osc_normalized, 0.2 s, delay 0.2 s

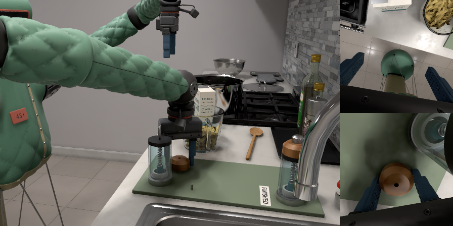R 702 -158 941, 0 0 -100, -94 -35 0, 55. L 622 160 1205, 0 0 -100, 0 -100 0, 110. Camera 804 -964 1311, -15 95 -28, 99 16 1

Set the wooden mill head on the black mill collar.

[-0.003, -0.020, 0.220, 0.000, 0.000, 0.000, 0.18, 0.000, 0.000, 0.000, 0.000, 0.000, 0.000, -1.00]
